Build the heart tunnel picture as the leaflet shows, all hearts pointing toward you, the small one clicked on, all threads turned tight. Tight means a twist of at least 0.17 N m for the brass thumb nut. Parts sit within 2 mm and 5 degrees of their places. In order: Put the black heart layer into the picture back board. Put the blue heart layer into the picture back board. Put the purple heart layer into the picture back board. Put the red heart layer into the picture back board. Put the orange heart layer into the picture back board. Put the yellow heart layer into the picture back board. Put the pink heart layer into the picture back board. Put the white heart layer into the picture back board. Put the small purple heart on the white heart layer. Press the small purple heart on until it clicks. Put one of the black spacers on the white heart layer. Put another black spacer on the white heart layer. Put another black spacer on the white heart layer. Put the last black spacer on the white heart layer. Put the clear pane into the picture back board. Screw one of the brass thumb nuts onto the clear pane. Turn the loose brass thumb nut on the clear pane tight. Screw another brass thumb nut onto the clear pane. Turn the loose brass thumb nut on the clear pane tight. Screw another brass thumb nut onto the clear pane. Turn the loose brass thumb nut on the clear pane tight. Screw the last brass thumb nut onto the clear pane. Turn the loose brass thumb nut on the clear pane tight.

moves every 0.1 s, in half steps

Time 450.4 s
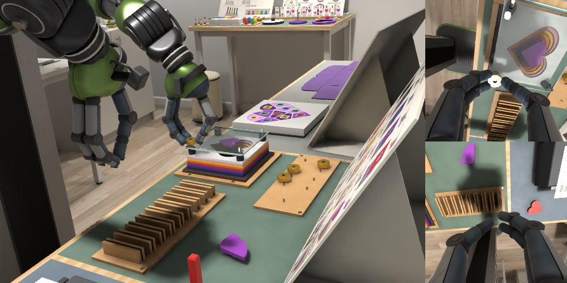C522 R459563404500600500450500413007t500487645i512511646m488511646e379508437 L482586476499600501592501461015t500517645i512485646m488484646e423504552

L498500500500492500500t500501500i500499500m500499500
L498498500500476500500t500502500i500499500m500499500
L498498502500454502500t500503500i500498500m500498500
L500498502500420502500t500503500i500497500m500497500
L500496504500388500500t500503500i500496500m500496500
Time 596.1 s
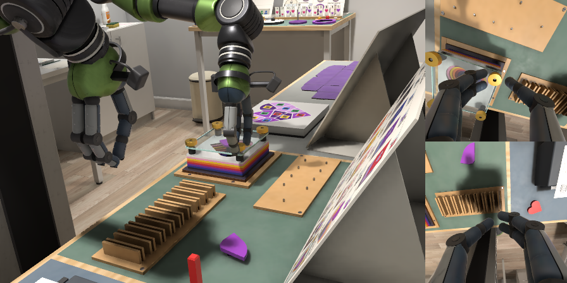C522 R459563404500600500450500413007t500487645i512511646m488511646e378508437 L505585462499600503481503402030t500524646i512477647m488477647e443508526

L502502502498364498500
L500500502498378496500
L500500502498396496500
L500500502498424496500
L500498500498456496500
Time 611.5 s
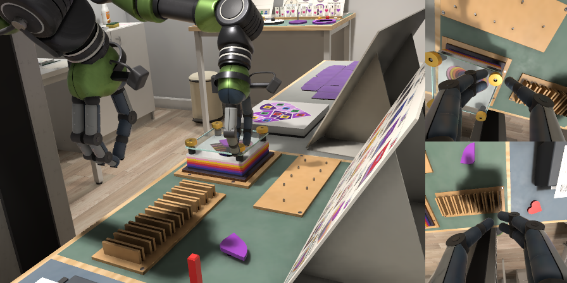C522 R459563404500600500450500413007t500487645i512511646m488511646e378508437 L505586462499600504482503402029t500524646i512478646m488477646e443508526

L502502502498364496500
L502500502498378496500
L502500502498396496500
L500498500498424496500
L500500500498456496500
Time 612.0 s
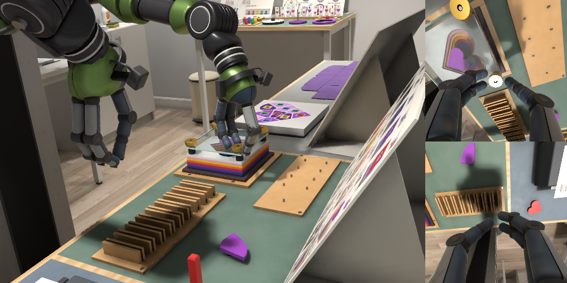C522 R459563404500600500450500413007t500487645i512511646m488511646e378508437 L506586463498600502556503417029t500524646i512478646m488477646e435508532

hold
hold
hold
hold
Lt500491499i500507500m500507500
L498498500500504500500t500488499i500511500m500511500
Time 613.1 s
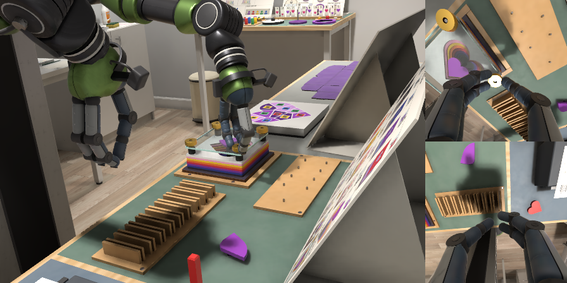C522 R459563404500600500450500413007t500487645i512511646m488511646e378508437 L505586462500600503524503403015t500517644i512485645m488484645e437508531

L496496500498636502500i500508497m500509497
L494496502498644502500
L494496504498648502500
L496496504500648502500
L496496506502648502500
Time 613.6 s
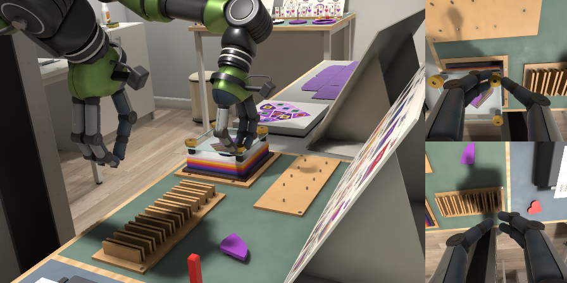C522 R459563404500600500450500413007t500487645i512511646m488511646e378508437 L505586462503600502430503429015t500516644i512485645m488484645e448507522

L496496506502646502500
L496496506502646502500
L496496506500646496500
L495496508497646488500
L495496508495646486500t500488495
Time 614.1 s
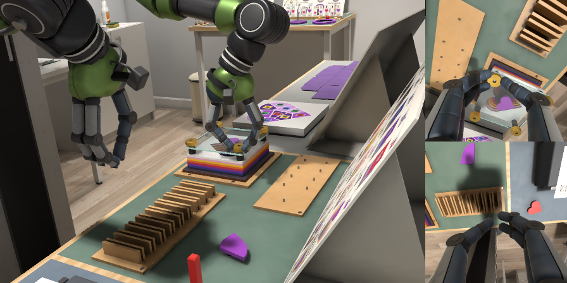C522 R459563404500600500450500413007t500487645i512511646m488511646e378508437 L505586463506600497404506527014t500515644i512484646m488484646e456504514

L498496506499646490500t500492497i500506498m500506498
L502496504506646498500t500490496i500508497m500508497
L504496502516646507500t500489496i500510497m500510497
L504498500518646507500t500488495i500511496m500511496
L504498500514646503500
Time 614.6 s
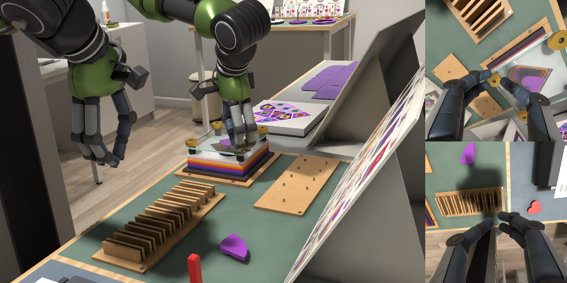C522 R459563404500600500450500413007t500487645i512511646m488511646e378508437 L505586464501600496477505597014t500515644i512484646m488483646e454504511

L502496500506646500500
L502496500502648500500
L500496500502648498500
L500496500500648498500
L500496500500646498500
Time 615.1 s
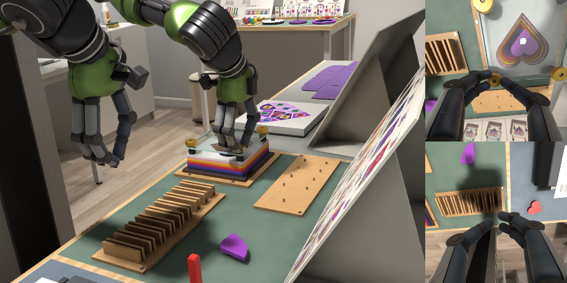C522 R459563404500600500450500413007t500487645i512511646m488511646e378508437 L506586463498600499574502567014t500515644i512484646m488484646e445507519

L500498498498646500500
L498498498498642498500
L498498500498636498500
L496496500496622498500
L498496500496604498500
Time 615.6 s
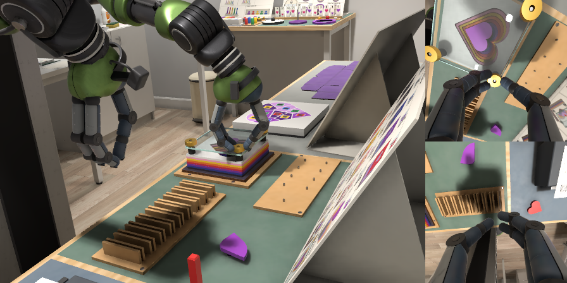C522 R459563404500600500450500413007t500487645i512511646m488511646e378508437 L506586463497600502598503481014t500516644i512485646m488484646e437508530

L498498502496576498500
L498498502496544500500
hold
hold
hold
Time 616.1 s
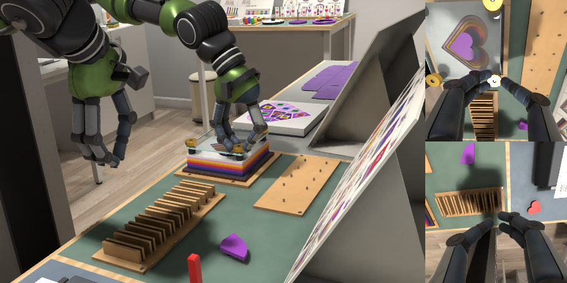C522 R459563404500600500450500413007t500487645i512511646m488511646e378508437 L506586463499600502581502441014t500516644i512485646m488484646e435508532

hold
L498498502500496500500t500490496i500507497m500508497
L498498502500490500500t500496499i500503499m500503499
L498496502500474500500t500501500i500499500m500499500
L498496502500454500500t500502500i500498500m500498500
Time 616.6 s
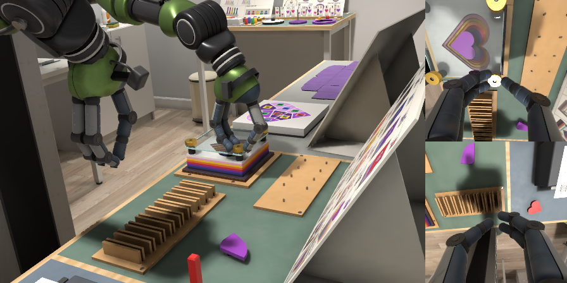C522 R459563404500600500450500413007t500487645i512511646m488511646e378508437 L506586463498600502584502446017t500517645i512484646m488483646e435508532

L498496502500424500500t500502500i500497500m500497500
L500496502500398500500t500502500i500496500m500497500
L502496502500376500500
L502494502500364498500t500501499
L500494504500356498500t500502500i500498500m500499500
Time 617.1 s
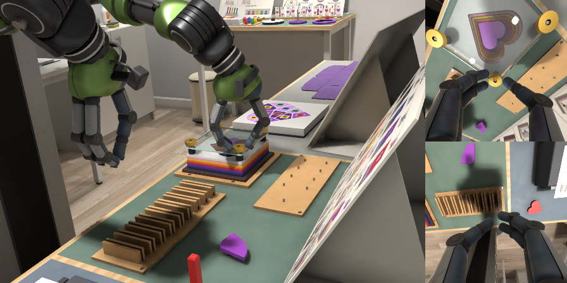C522 R459563404500600500450500413007t500487645i512511646m488511646e378508437 L506586463497600500599503515024t500520644i512480646m488479646e439508527

L498496504502354498500m500498500
L498498504502352498500t500502501i500498501
L496498502502352500500t500502501
L496498502502352500500m500499501
L496498502502354502500
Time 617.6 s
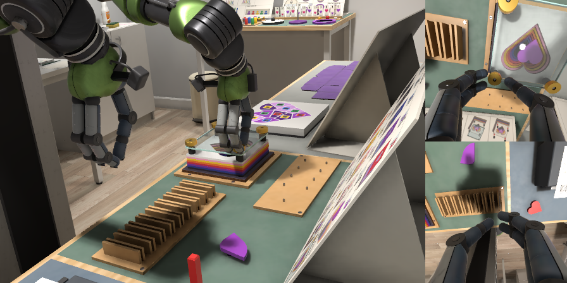C522 R459563404500600500450500413007t500487645i512511646m488511646e378508437 L506586463500600497535502594029t500523645i512477647m488477646e449506514

L494496504494354502500t500501500
L492496503486354497500
L492498503484354495500
L494498502488354499500
L496498500495354508500
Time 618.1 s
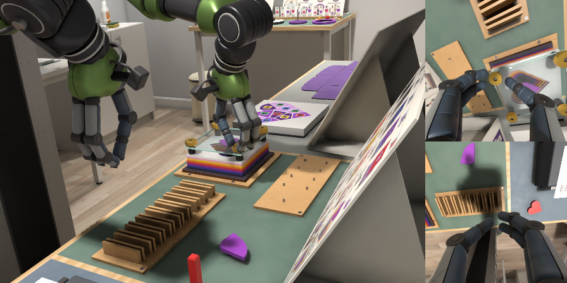C522 R459563404500600500450500413007t500487645i512511646m488511646e378508437 L505585463508599493435510576030t500524645i512477647m488477647e453505513

L498498498503352516500
L500500496505352516500
L500500496503354512500
L498500498502354506500
L498500500500354502500
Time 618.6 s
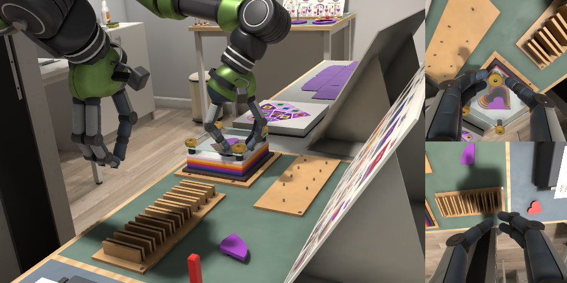C522 R459563404500600500450500413007t500487645i512511646m488511646e378508437 L505586462503600501402503480030t500524645i512477647m488477647e455505516

L498500500498354500500
L498500500498354500500
L500500500498354498500
L502500502498354498500
L502502502498370498500
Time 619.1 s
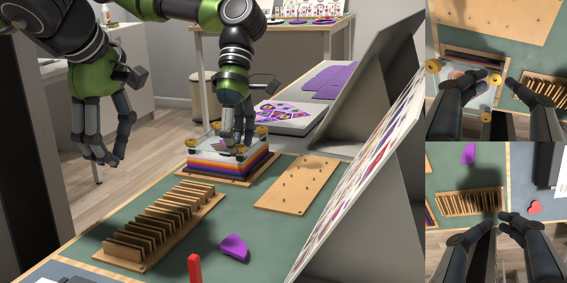C522 R459563404500600500450500413007t500487645i512511646m488511646e378508437 L505586462500600504470503405030t500524645i512477647m488477647e443508526

L502502502496394496500
L502500502498430496500
L500500502
hold
hold
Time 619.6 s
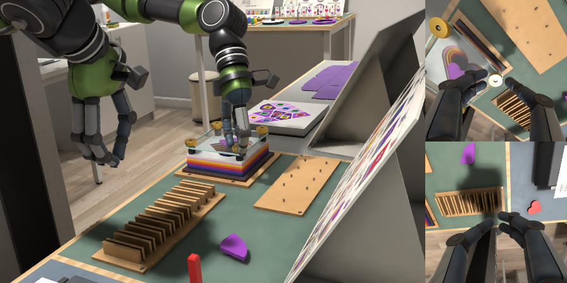C522 R459563404500600500450500413007t500487645i512511646m488511646e378508437 L505586462499600502520503402030t500524645i512477647m488477647e437508530

hold
Lt500499500i500502500m500502500
L498498500500502498500t500490500i500510500m500511500
L498498500498522498500t500488500i500511500m500512500
L498498500500548500500t500496499i500504499m500504499
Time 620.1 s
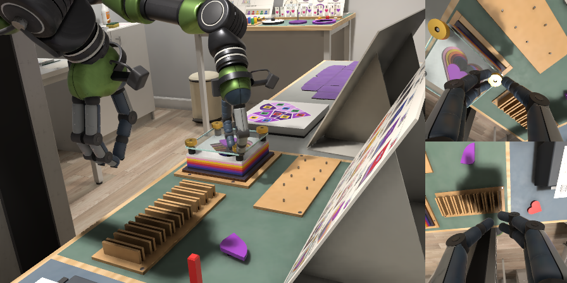C522 R459563404500600500450500413007t500487645i512511646m488511646e378508437 L505586462500600502514502401016t500517646i512484647m488484648e437508530

L498498500500586500500t500492496i500507497m500507497
L496498500500616500500t500486493i500511495m500511495
L496496500500634502500t500485493i500511495
L496496502500642502500t500485494i500512496m500511496
L496496502500644502500
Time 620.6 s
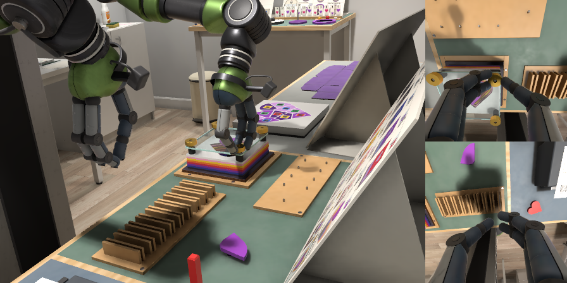C522 R459563404500600500450500413007t500487645i512511646m488511646e378508437 L505587462502600502434503425014t500516644i512485646m488485646e446507524

L496496504500644502500
L498496504502644502500
L498494504502644500500
L498494506500644494500
L496494506497644488500
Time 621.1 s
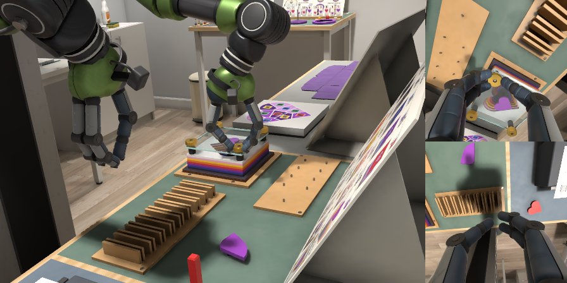C522 R459563404500600500450500413007t500487645i512511646m488511646e378508437 L505586463505600498402505520014t500516644i512485647m488485646e456504515

L496496506495644486500
L498496506499644490500
L500496502508644501500
L502498500518640507500
L502498498518620507500
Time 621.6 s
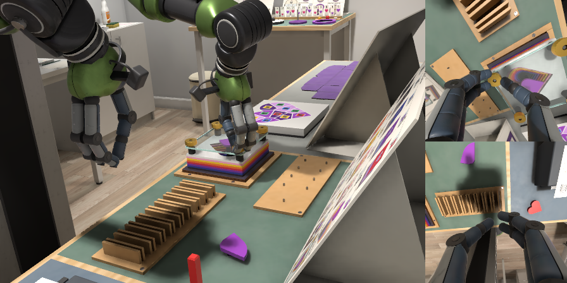C522 R459563404500600500450500413007t500487645i512511646m488511646e378508437 L505587463502600495467505594014t500516644i512484647m488485647e454504512

L502498498512594505500
L500498500506558500500
hold
hold
L498498502500502500500
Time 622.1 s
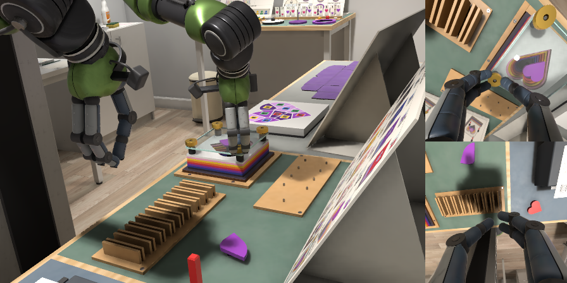C522 R459563404500600500450500413007t500487645i512511646m488511646e378508437 L505587463501600498500502600014t500516644i512484647m488485647e453504510

Lt500487495i500513495m500512495
hold
hold
L498498502500518500500t500479490i500519491m500517492
L500498502500540500500t500475487i500522489m500521490
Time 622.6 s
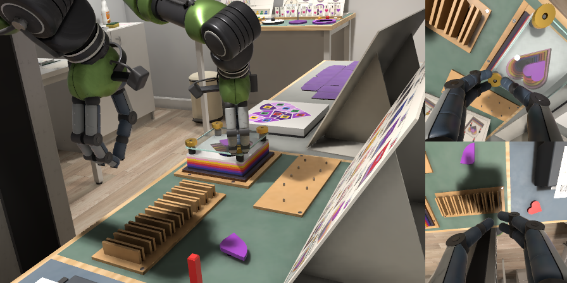C522 R459563404500600500450500413007t500487645i512511646m488511646e378508437 L505587463500600498505502600013t500516644i512485646m488485646e453504510

L500498502500570500500t500474486m500521490
L500498500500594500500t500474487i500522490
L500498500500608500500
L500496500500612498500
L500496502500598498500
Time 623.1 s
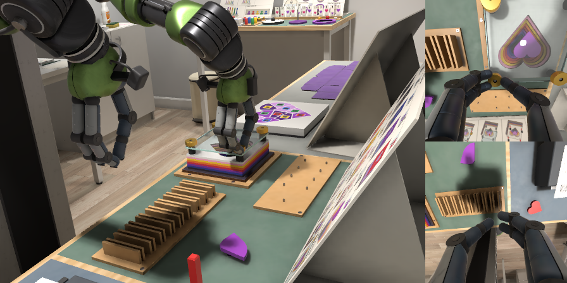C522 R459563404500600500450500413007t500487645i512511646m488511646e378508437 L506587463498600499567502574013t500516644i512485646m488486646e447506517

L500496502500578498500
L500496502500548498500
hold
hold
hold
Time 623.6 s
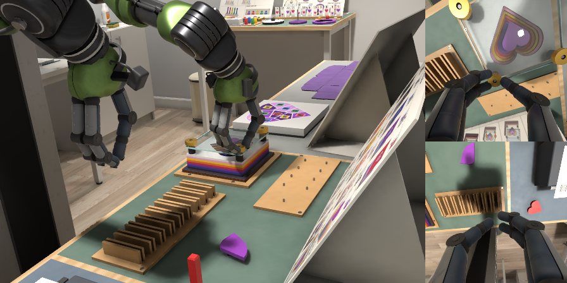C522 R459563404500600500450500413007t500487645i512511646m488511646e378508437 L506587463498600499585502553013t500516644i512485646m488486646e443507522

hold
L498498500500514500500
L498498500500528500500
L500498500500548500500
L500498502498562500500
L500498502498562500500
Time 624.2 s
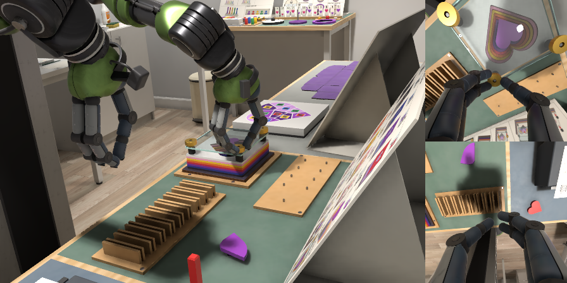C522 R459563404500600500450500413007t500487645i512511646m488511646e378508437 L506587463498600500594502533013t500515644i512484646m488486646e441508524

L498498504500552498500t500475487i500525488m500519491
L498498506500532498500
Li500526487m500516493
hold
hold
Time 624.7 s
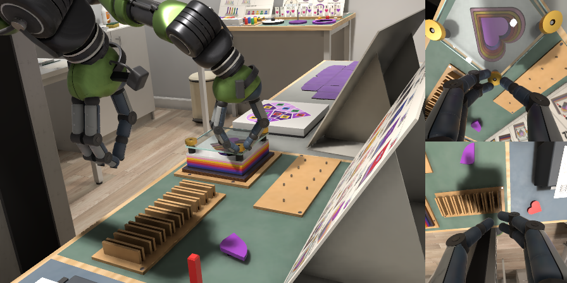C522 R459563404500600500450500413007t500487645i512511646m488511646e378508437 L506586462499600500599501511012t500515644i512483646m488489645e439508527

hold
Lt500487495i500515495m500507497
Lt500501500i500501500m500501500
L497500508498500500500t500501500i500499500m500499500
L495498508t500502500i500498500m500497500
L495482508t500503500i500497500m500496500
L495460508502500502500t500508500i500493499m500488500
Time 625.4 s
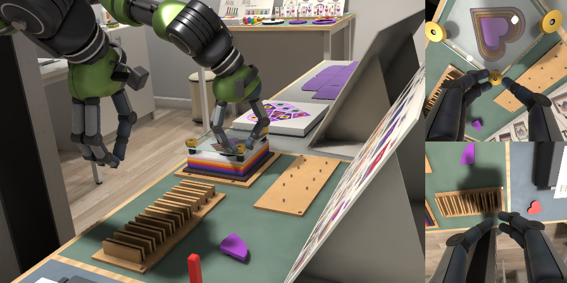C522 R459563404500600500450500413007t500487645i512511646m488511646e378508437 L506586462499600499599501510019t500519645i512480647m488485646e438508528

L493434514t500512501i500492500m500485500
L491418521t500508501i500494500m500489501
L481416539
L474422554
L474438556
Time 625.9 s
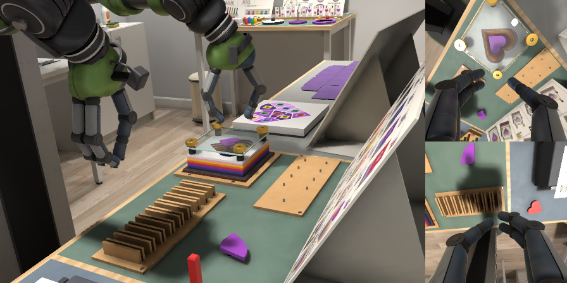C522 R459563404500600500450500413007t500487645i512511646m488511646e378508437 L504570468498600499599502510039t500529645i512472647m488472647e434508534

L477454549
L486472531
hold
hold
hold
